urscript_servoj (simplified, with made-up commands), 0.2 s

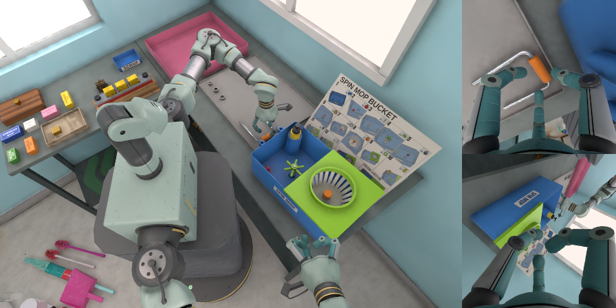R joints 89 68 -86 116 -59 64 111, 404 -158 254, -4 85 -52, 11 52 84, 9, tips 0 0 147, 16 9 108, -17 9 108. L joints 92 75 -106 123 -121 85 -37, 377 354 62, 5 -10 -99, 49 -87 11, 46, tips 0 31 147, 27 -16 147, -27 -15 147. Torso joints 341. Base. Camera 248 -305 984, -3 51 -86, 100 -6 -8
right: servoj([1.5564, 1.1949, -1.5034, 2.0321, -1.0302, 1.1163, 1.9376])
right: rq_move(238)
right: set_thumb([0.000, 0.000, 0.147])
right: set_index([0.016, 0.009, 0.108])
right: set_middle([-0.017, 0.009, 0.108])
left: servoj([1.6039, 1.3108, -1.8527, 2.1538, -2.1061, 1.4841, -0.6376])
left: rq_move(172)
left: set_thumb([0.000, 0.031, 0.147])
left: set_index([0.027, -0.016, 0.147])
left: set_middle([-0.027, -0.015, 0.147])
set_torso([0.341])
set_base([0.000, 0.000, 0.0000])

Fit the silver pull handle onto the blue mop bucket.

right: set_index([0.017, 0.010, 0.108])
left: servoj([1.5450, 1.3029, -1.8668, 2.1399, -2.1359, 1.4172, -0.6062])
left: set_thumb([0.000, 0.032, 0.147])
left: set_index([0.027, -0.015, 0.147])
set_base([0.000, 0.000, -0.0001])
